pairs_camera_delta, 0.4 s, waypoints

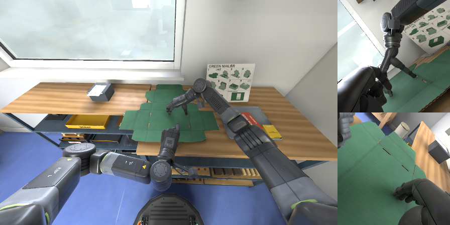R 54 5 683, -2 63 78, -100 -3 -1, 91, tips 14 -7 125, 21 99 126, 4 99 125, -12 101 122, -28 100 105. L 35 111 556, 14 4 99, -16 99 -2, 38, tips 15 -10 113, 15 -82 114, 6 -43 74, -10 -40 66, -22 -39 59. Base. Head 0 42. Camera 520, 0 -68 -73

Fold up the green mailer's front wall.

R: position x=+2 y=+10 z=+9 rotation rx=-0.8 ry=+0.3 rz=-0.4 grip=-15 thumb thumb_x=+1 thumb_y=+5 thumb_z=+1 index index_x=+0 index_y=-2 index_z=+0 middle middle_x=+0 middle_y=-1 middle_z=+1 ring ring_x=+0 ring_y=+0 ring_z=+0 | L: position x=-1 y=-20 z=-10 rotation rx=+6.0 ry=+1.0 rz=-0.7 grip=-5 thumb thumb_x=-1 thumb_y=-5 thumb_z=-2 index index_x=+0 index_y=+0 index_z=+0 middle middle_x=+0 middle_y=-1 middle_z=+0 ring ring_x=+0 ring_y=+0 ring_z=+0 little little_x=+0 little_y=+1 little_z=+0 | base forward=+0 left=+0 turn_left=+0.0
